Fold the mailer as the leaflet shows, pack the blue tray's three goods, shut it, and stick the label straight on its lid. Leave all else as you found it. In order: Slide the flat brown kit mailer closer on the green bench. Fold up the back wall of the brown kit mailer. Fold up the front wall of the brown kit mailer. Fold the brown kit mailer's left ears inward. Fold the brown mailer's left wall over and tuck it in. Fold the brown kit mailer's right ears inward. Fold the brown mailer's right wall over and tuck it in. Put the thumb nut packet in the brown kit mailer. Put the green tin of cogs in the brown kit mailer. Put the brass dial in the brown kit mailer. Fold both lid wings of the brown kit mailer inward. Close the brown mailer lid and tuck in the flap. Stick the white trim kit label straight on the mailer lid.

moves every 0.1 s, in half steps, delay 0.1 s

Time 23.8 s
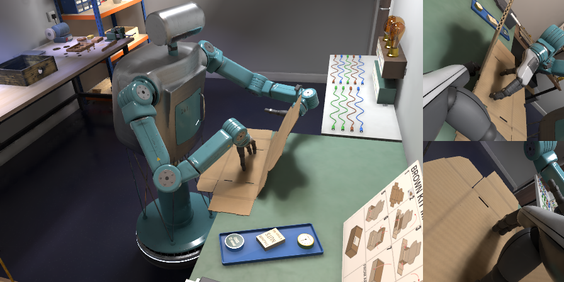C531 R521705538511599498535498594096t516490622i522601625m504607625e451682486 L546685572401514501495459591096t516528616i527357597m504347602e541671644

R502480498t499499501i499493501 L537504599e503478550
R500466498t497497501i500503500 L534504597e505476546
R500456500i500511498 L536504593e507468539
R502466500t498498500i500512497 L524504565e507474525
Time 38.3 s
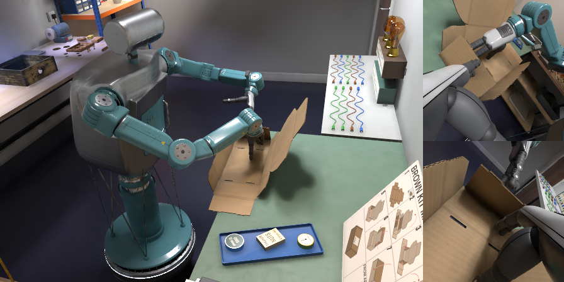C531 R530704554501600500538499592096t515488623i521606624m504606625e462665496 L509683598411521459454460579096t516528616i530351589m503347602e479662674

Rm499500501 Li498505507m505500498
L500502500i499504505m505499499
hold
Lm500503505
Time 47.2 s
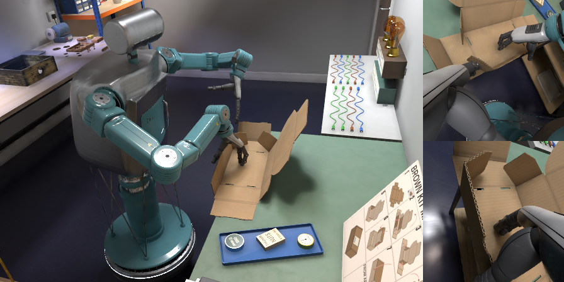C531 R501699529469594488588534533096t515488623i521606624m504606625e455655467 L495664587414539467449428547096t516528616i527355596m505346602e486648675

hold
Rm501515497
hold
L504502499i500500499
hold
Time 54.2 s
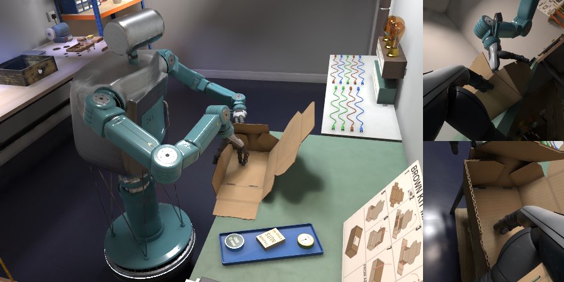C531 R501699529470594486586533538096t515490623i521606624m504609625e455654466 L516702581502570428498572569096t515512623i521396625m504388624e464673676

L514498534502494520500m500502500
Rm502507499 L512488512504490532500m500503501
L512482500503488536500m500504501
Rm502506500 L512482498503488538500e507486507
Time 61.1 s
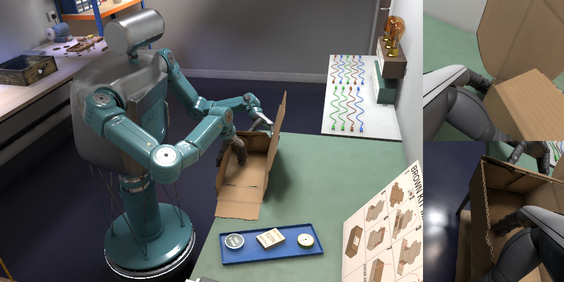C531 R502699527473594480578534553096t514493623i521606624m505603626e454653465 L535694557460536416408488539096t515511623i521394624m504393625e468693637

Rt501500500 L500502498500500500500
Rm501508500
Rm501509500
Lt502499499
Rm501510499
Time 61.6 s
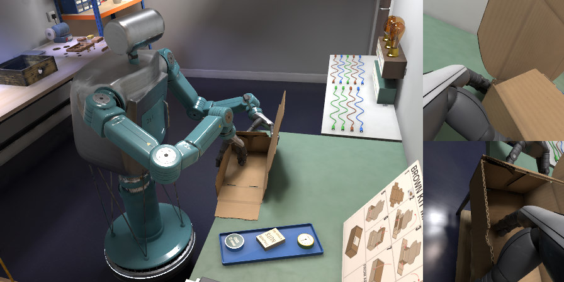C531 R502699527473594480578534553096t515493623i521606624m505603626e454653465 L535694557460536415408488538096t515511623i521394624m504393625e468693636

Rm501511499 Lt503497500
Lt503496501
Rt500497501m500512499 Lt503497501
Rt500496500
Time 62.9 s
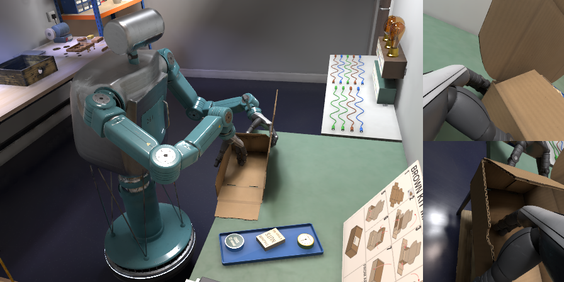C531 R502699526473594480578534553096t515487623i521606624m504604625e454653464 L533694556460536415408488538094t516505624i521396625m504397626e467694637

Rt499501500
hold
Rm500517497 Lt500493501i500503501m500501500
hold
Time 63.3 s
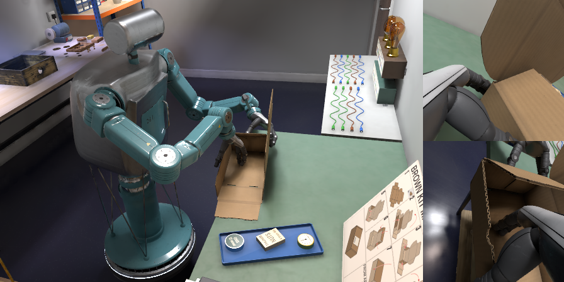C531 R502699526473594480578534553096t515488623i521606624m504605625e454653464 L533693556460535416409488539090t515503625i521397625m504397626e467694637

hold
Rt501500500m500518497 Lm500501500
hold
Rm501519496
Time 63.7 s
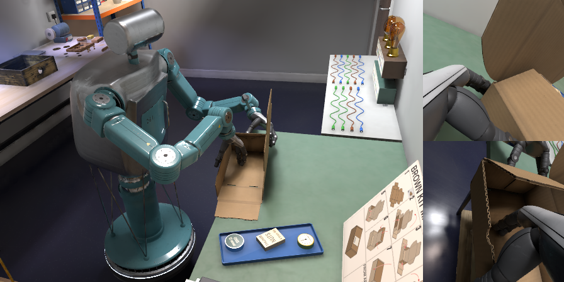C531 R502699526473594480578534553096t515488623i521606624m504605625e454653464 L533693557460535416409488539089t515502625i521398625m504398626e467694637

hold
hold
Rm500519496
hold
Rm500520496
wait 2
Rm500520495
Rm500521495 L500504500504492497500t500495501
L501504506509480494500t500501500i500499500m500498500
L502502510515470491500t500508499i501497499m500496500
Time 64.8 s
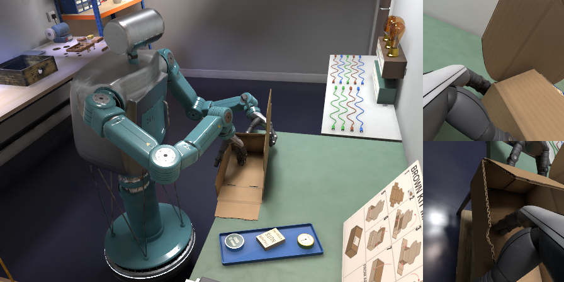C531 R502699526473594480578534553096t516488623i521606624m504605625e454653464 L533693557463537415407488535089t515502625i521399626m504398626e467694637

L503502514517466491500t500510498i501496498m500496499
Rm500521495 L496498513514474489500t501509498
L483494509512486486500t501506498m500499500
Rm500522494 L471494506512496486500t502504499i500496499
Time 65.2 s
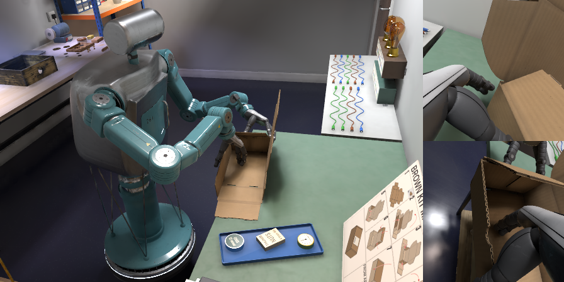C531 R501699526473594480578534553096t516488623i521606624m504606625e454653464 L533693560483548414401493516096t514512623i521398626m504394625e460696639

L466496504510500486500
L472494503507502482500
L480490502500502476500t502501500
L488488500494502469500t502500500
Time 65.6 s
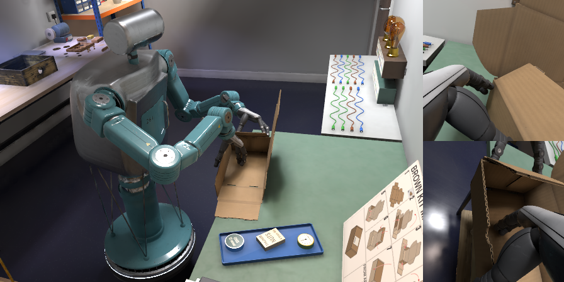C531 R501699526473594480578534553096t516488623i521606624m504606625e454653464 L526691561490554417401505516096t514514622i521396625m504394626e453697642

L494486501489504465500
L497488496488512470500t502499500
L500494490490522479500
L501498486491530485500
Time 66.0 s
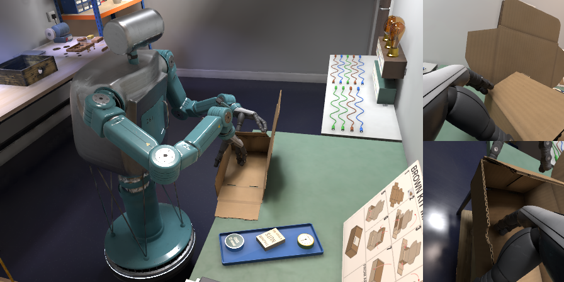C531 R501699526473594480578534553096t516488623i521606624m504606625e454653464 L525688560496550413406528521096t515513622i521395625m504394626e449697647

Rm499522494 L503500483492534487500t502499501
L503498485492534487500
L501498484494536489500t499499501e541490488
L501498484493536487500
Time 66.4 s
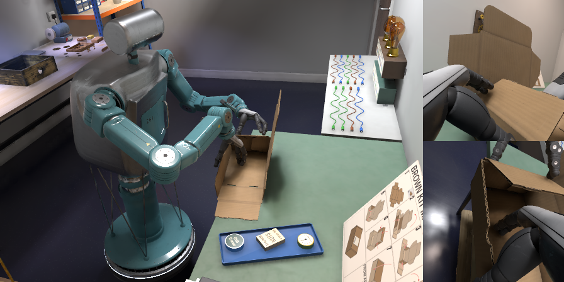C531 R501699526473594480578534553096t516488623i521606624m504606625e454653464 L524687557480546414417539540096t517512623i521395625m505393625e459691654

Rm500523494 L501496484495534485500m499501500
L501496484497534482500t499500500
L501496484497534482500
L502498487497526486500
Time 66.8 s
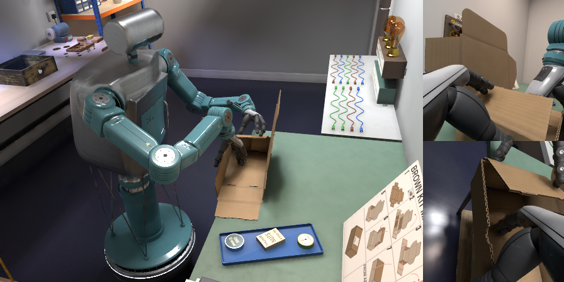C531 R501699526473594480578534553096t516488623i521606624m504606625e454653464 L523685554462547420438551560096t515513623i521395625m504393625e470690645

L503500495499514492500m500501500
L504502499500504498500
L504502499t499498501
hold
hold
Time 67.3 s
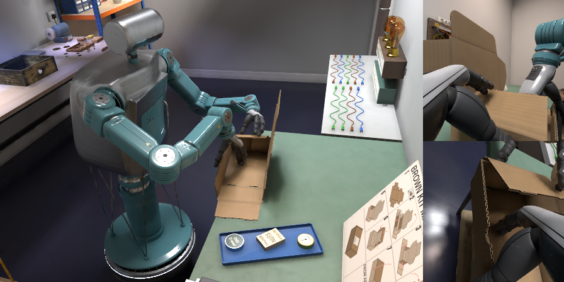C531 R501699526473594480578534553096t516488623i521606624m504606625e454653464 L523685553459548422444553563096t515514623i521395625m504394625e472689643

hold
Lt500497501
Rm499523493 L506504497
Lm500499500
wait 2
Lt499496501
hold
Rm500523494
hold
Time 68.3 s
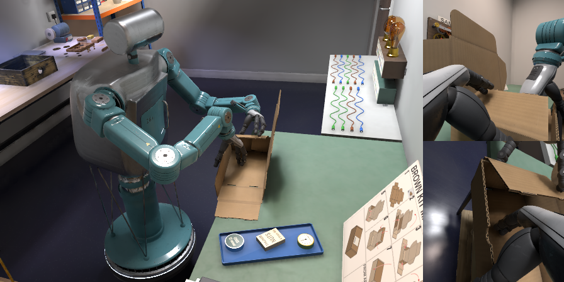C531 R501699526473594480578534553096t516488623i521606624m504606625e454653464 L523685553459548423444553563096t515513623i521395625m504393625e472689643

Lt499496501
hold
Lt500495501
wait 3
L501502496501502496500t500492502i500501500m500502500
L499502492504506489500t500493502i500505501m500506500
L496502491507510482500t500494502
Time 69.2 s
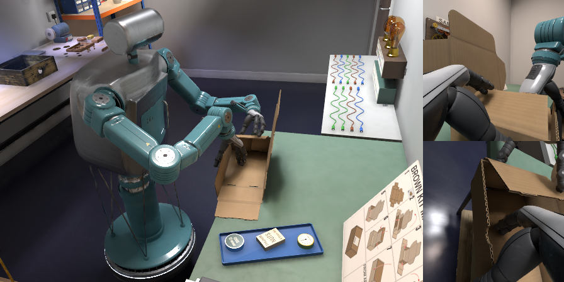C531 R501699526473594480578534553096t516488623i521606624m504607625e454653464 L523685553459550423446554564096t515511623i521398625m504394625e472689643

L497504493508512478500m500506500
L497504493510512476500m500506500
L495506495510512476500t499496501m500506500
L495506495509512474500i500496498m500506500
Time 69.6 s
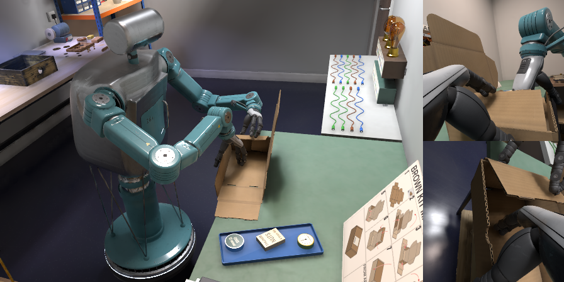C531 R501699526473594480578534553096t516488623i521606624m504607625e454653464 L522686552462561430460557572092t517510624i521405627m504401625e476687642

L495508497510512476500i500495498m500506500
L497508496510512476500i500492498m500506501
L498506498508514476500m500506501
Rm500522494 L496508499508514476500m500505500
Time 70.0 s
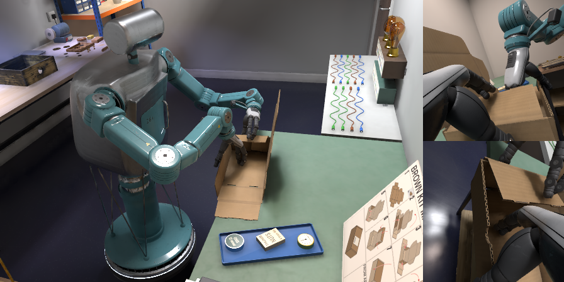C531 R501699526473594480578534553096t516488623i521606624m504607625e454653464 L521687552468572438478558578089t516508624i521401626m504407625e479685642

L498508498510512476500m500505500
L498508500510512478500m500505500
Rt499499500 L498510500510512478500i500499500m500505500
L498510500510512476500m500505500
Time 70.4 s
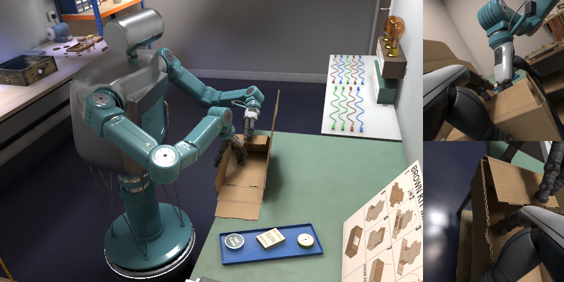C531 R501699526473594480578534553096t516488623i521606624m504607625e454653464 L520688552476580445495555583088t516507624i521397625m504412625e481683642

L500510502510514476500m500505500
L500510502510514476500t500492502i500503501m500502500
Rt500502500 L500512502512512477500i500503501
Rt500503501m499522494 L500516500517508485500
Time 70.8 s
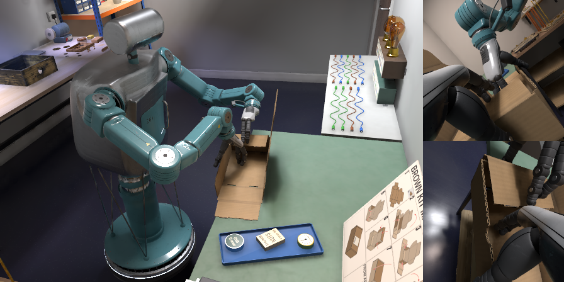C531 R501699526473594480578534553096t515486622i521606624m504607625e454653464 L519690552487587453513549586082t516503625i521399626m504414625e484681642

L502518498521504490500
L501522496525502493500
L501524496528500495500
L504522497526500495500
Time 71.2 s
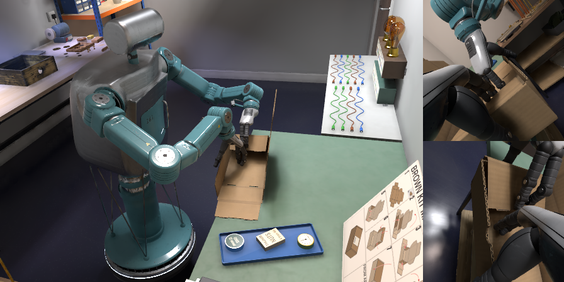C531 R501699526473594480578534553096t515487623i521606624m504607625e454653464 L519694553493594468519533592077t516499626i521400626m504414625e487679642

Rt500502500m500521494 L504520499524500496500
L504520499524500496500
L502518500522500496500
Rt500499500m500521495 L502518502522500496500
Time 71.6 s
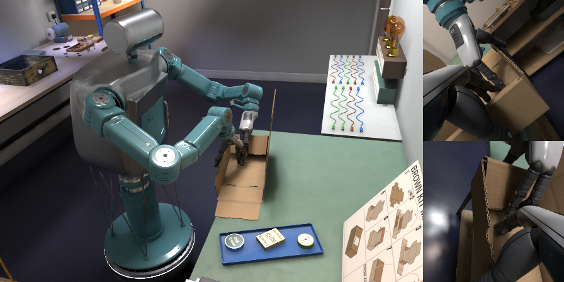C531 R501699526473594480578534553096t515489623i521606624m504607625e454653464 L520698553497599484520516597077t516499626i521400626m504414625e490676639

L502518502520500496500
Rt500499500 L504516501518500497500
L504512501516500497500
L505510503514500499500
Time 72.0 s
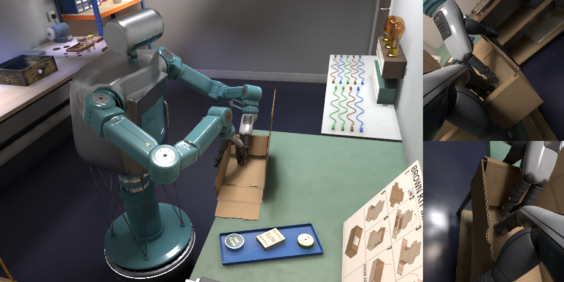C531 R501699526473594480578534553096t515488623i521606624m504607625e454653464 L520701554500600499520501598077t516499626i521400626m504414625e493673636

L503508506512500500500
L503508506512500498500
L503508506510500498500
L505508505508500499500
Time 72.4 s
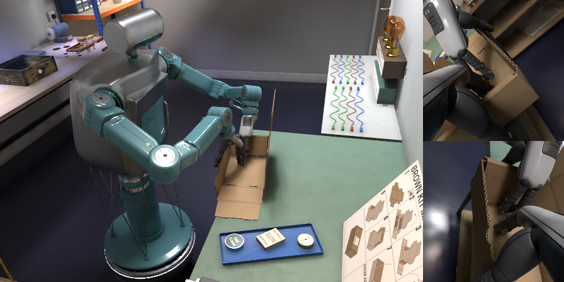C531 R501699526473594480578534553096t515488623i521606624m504607625e454653464 L520702555502600507520493598077t516499626i521400626m504414625e495672634

L505506507i500501500
L503504507t499498500
Rm499520494 L503504507502500502500t499497500i500502501m500502500
Rm499519495 L505506505t500496500i500502501m500503500
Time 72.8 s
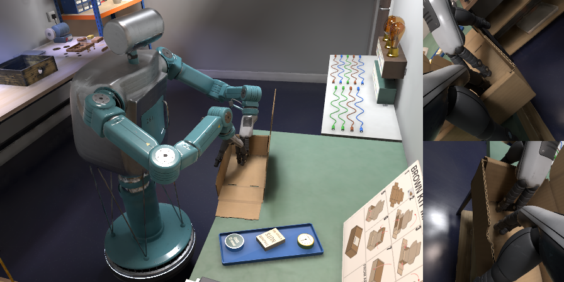C531 R502699526473594481578533553096t515488623i521606624m504609625e454653464 L520702557502600509520490597076t515498626i521401626m504414625e495672634

L507506505500500500500t500496500i500503501m500504500
Rm499514497 L505504505492500501500t500496500i500503501
Rm499512497 L505504507486500503500t500495500i500504501m500504499
Rm499511497 L505502505482500503500t500495500i500504501m500505499
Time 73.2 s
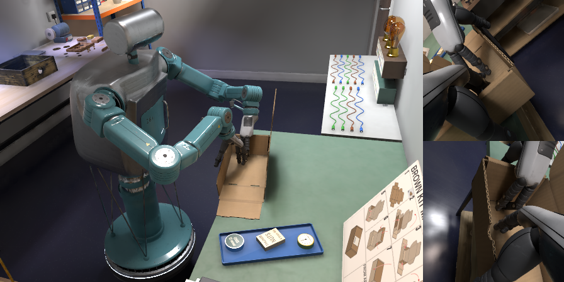C531 R502699526473594481578533553096t515488623i521606624m504612624e454653464 L521703557501600506520493598069t515493626i521404627m504414626e495672636

Rm499510498 L505500503480500504500t500495500i500504501m500506499
Rm499509498 L503500506480500504500t500495499i500504500
Rm499508499 L503500506482500503500m500505500
L503500504483500505500t500497499i500503499m500506499
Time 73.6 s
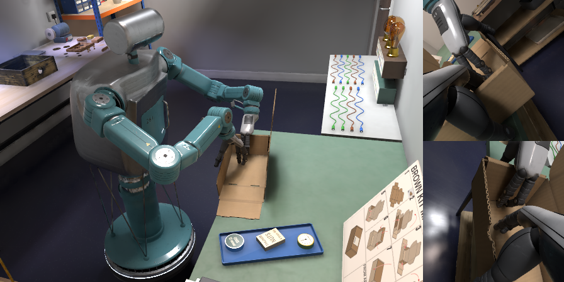C531 R502699527473594481578533553096t515488623i521606624m504611624e454653464 L521703558499600493521507598058t515486626i521410628m504417625e491674640

Rm499507499 L503500504481500506500t500495499i500505499m501509499
Rm499506499 L503502504480500504500t500492498i500508498m501512498
Rm499505500 L503502506482498503500t501489498i500510499m500513499
Rm499504500 L503502504482500503500t501488497i500510498m500514498
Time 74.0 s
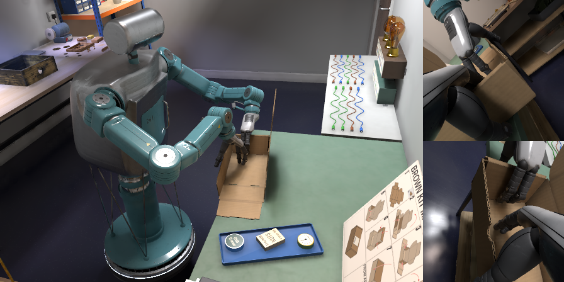C531 R502699527473595481578533553096t515488623i521606624m504611624e454653464 L521703558496598479520521596043t516479624i521418626m504424625e488677643

L505500503482500503500t501487497i500512498m500515498
Rm500503501 L503500504489500504500t501487497i500512498m500515498
Rm500502501 L502500502t500489497i500510498m500515497
Lt501487496i500508498m500517495
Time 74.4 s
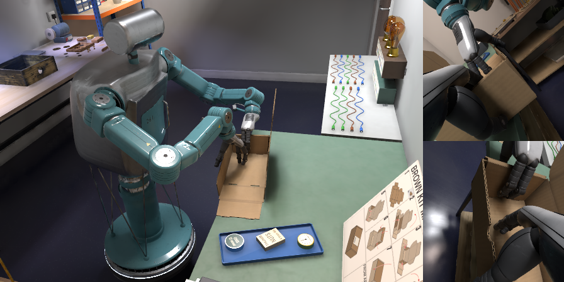C531 R502699527474595481578533554096t515488623i521606624m504610624e454653464 L521702558493595470520531593022t516468622i521431624m504432626e485679645

Rm500501501 Lt501485496i500508498m501518495
Lt501484495i500509498m501518494
Rm500500501 Lt501482494m501518494
Rm500499501 Lt502481493i500509497m501518493
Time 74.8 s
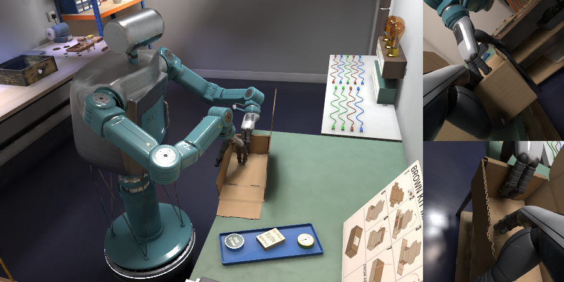C531 R502699527474595481578533554096t515488623i521606624m504610625e454653464 L521702558493595469520531593021t516468623i521433624m504433627e485679645

L502504502502498500500t502480493i500510497m501519493
Rm500498502 L502504500514498497500
L502506498528500495500t502479492i499510497
Rm500497502 L501508496537500493500t502478491i499511497m501519492
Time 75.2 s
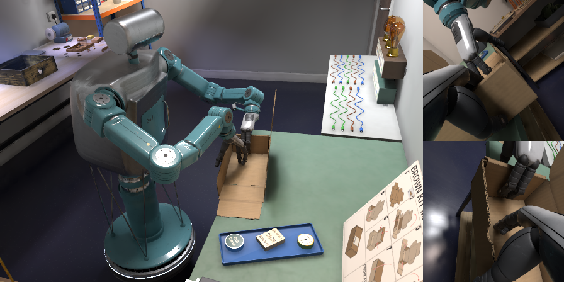C531 R502699527474595481578533553096t515488623i521606624m504609625e454653465 L521702558495597475520526595019t516468623i521434624m504434627e486678644

L501510496539500493500t502476490
Rm500496502 L501512496541498492500
L502514498540498495500t502473488
Rm500495502 L502514502524498498500t502470487
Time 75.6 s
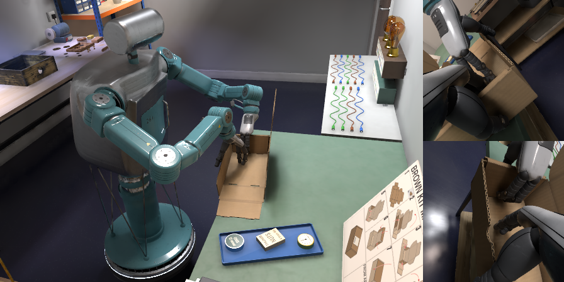C531 R502699527474595481578532554096t515488623i521606624m504609625e454653465 L521702557501600500521500598019t517471624i521437623m505436625e493673639

Rm500494502 L503512507504498501500t502468485
L504512511491498504500
Rm500494502 L504512511487500505500t503467484i500508498m500517494
Rm500494502 L503510507487500505500
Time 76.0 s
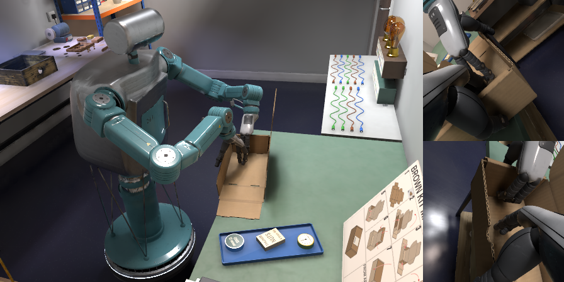C531 R502699527474595481578532554096t515488623i521606624m504609625e454653465 L521702557500600498521502598017t517469623i521437623m505437625e493673638

Rm500493502 L503508507487498505500t503468485i500510497m500519493
L503508506487498505500
Rm501493503 L503506504487498505500t503468484i499511496m500519492
Rm501493503 L500506502485500505500t503466483i499514496m500521492
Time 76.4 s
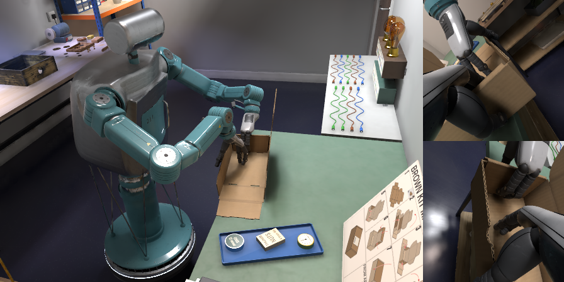C531 R502699527474595481578532554096t515488623i521606624m503608625e454653465 L521702558497599486520514597010t517465622i521440622m505440625e490675642

Rm501494502 L500502500482500503500t503471485i499515495m499518493
Rm501495502 L502502500482500503500
L502502500482498503500
Rm501496502 L500502500488498502500t503470484i500514493m497519490
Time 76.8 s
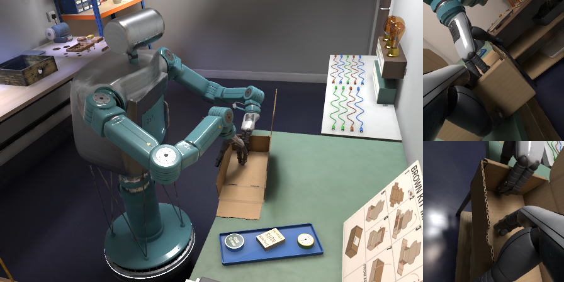C531 R502699527474595481578533553096t515488623i521606624m504605626e454653465 L521702558494596472520528594003t518461621i521443623m509444626e486678645

L500502498494500501500
hold
hold
Rt499500500
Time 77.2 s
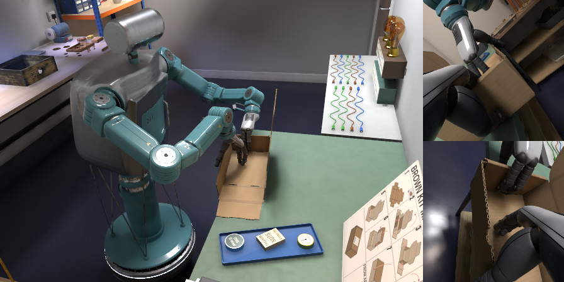C531 R502699527474595481578533553096t515488623i521606624m504606626e454653465 L521702558494595470520531593003t516461621i521443623m501444626e485679645

hold
Rm501496502
Rm501497501 L504502497500498500500
L503504495512498498500
L500506492526500495500
Rt500501500 L500510490535500493500
Rt500502500 L502516489537498493500
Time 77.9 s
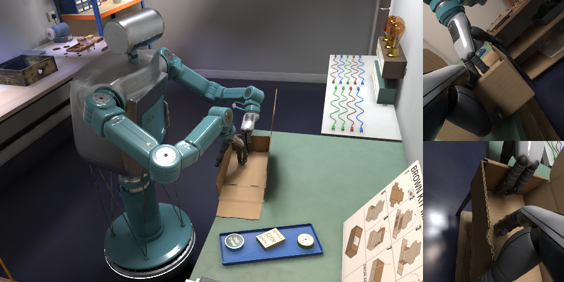C531 R502699527473594481578533553096t515487623i521606624m504606625e454653465 L521702558496598482521519596003t516461621i521443622m501444626e489676642

Rm502497502 L502522491535498493500
Rt500499500 L503526493531498494500t503470484
L503530495522498496500t504469484m503517492
L502532498
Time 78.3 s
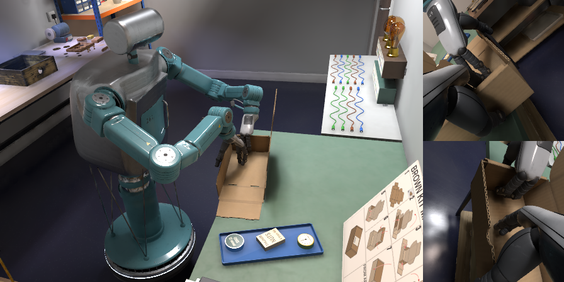C531 R502699527473594481578533553096t515489623i521606624m504607625e454653465 L521703558501600502521498598003t516463622i521445621m502445625e494672638

hold
hold
hold
R493504495 L500522502
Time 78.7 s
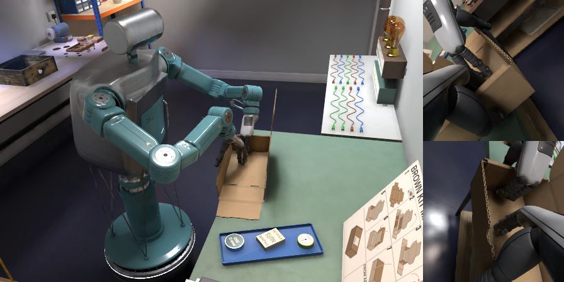C531 R502699527474594481578533553096t515487623i521606624m504606625e454653465 L521703557502600505521495598003t518464622i521446621m509446625e494672636

R491492496 L498514502
R495484497 L498508502
R500478500m500499500 L498504502
R499484504499502504500m499502499 L498504502502502502500
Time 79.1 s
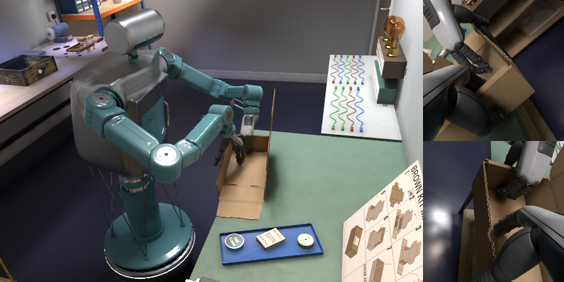C531 R501696526470593479577536553096t515487623i521606624m506603627e455651465 L521702557502600506521494598003t518463622i521445621m509445625e495672636

R495494505498504502500m499503498 L498504502502504502500
R493498505500506500500 L500504502502504500500
R493500505500506500500 L500504502502506500500
R495502505500506500500m499501500 L499504504502506500500
